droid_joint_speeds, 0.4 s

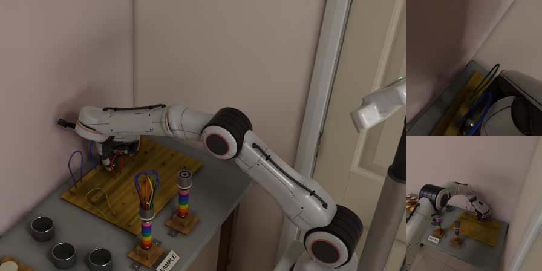R joints -2 52 62 -63 80 81, 795 -104 22, 2 0 -100, 9 -100 0, 2, tips 20 50 176, 24 85 178, 9 62 95, -15 59 86, -30 57 77. Torso joints 510. Base. Camera -148 1135 1395, 36 -69 -63, -86 -50 6

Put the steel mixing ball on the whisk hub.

[-0.01, -0.02, 0.00, 0.00, 0.03, -0.01, 1.00, -0.003, 0.000, 0.000, 0.000, 0.000, 0.000, 0.000, 0.002, -0.010, 0.000, 0.003, -0.009, -0.002, 0.004, -0.007, 0.000, 0.000, 0.000, 0.000]
